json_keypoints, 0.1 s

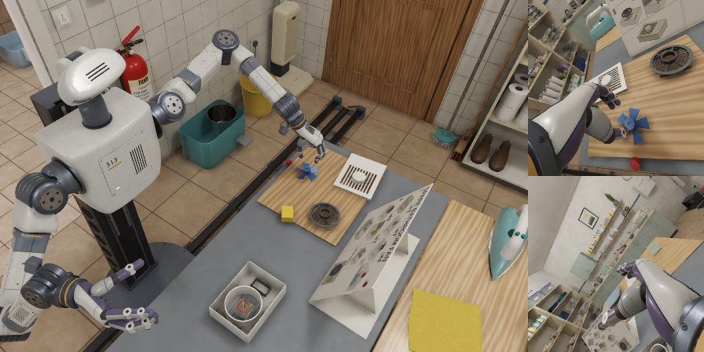R 519 -271 417, 53 84 13, 84 -54 2, 96, tips 15 -12 123, 21 106 124, 4 106 125, -13 107 122, -28 104 102. L 451 532 104, 1 -3 -100, -95 -31 0, 44, tips 15 -17 124, 24 -76 125, 6 -76 125, -10 -40 66, -22 -39 59. Base. Camera 922 -442 1156, -39 56 -74, 81 58 2
{"right": {"points": [455.6, -371.5, 402.3, 470.5, -239.8, 416.2, 568.3, -302.2, 418.7], "thumb": [14.9, -12.0, 123.1], "index": [21.1, 105.7, 124.2], "middle": [3.9, 106.3, 125.3], "ring": [-12.6, 106.7, 121.6], "little": [-28.1, 104.4, 102.2]}, "left": {"points": [449.4, 535.4, 224.2, 420.6, 521.7, 104.2, 481.4, 541.4, 104.3], "thumb": [15.1, -17.3, 124.4], "index": [23.6, -76.2, 125.3], "middle": [6.3, -76.3, 125.3], "ring": [-9.6, -40.1, 65.8], "little": [-21.8, -39.5, 59.3]}, "base": [0.0, 0.0, 0.000]}

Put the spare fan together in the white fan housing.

{"right": {"points": [455.8, -371.7, 402.0, 470.7, -240.0, 415.9, 568.5, -302.4, 418.4]}, "left": {"points": [448.2, 542.7, 224.4, 418.0, 533.0, 104.3, 479.0, 552.4, 104.5], "thumb": [15.3, -17.5, 124.4], "index": [23.6, -76.9, 125.4], "middle": [6.3, -76.2, 125.3], "ring": [-9.6, -40.0, 65.5], "little": [-21.6, -39.5, 59.3]}}
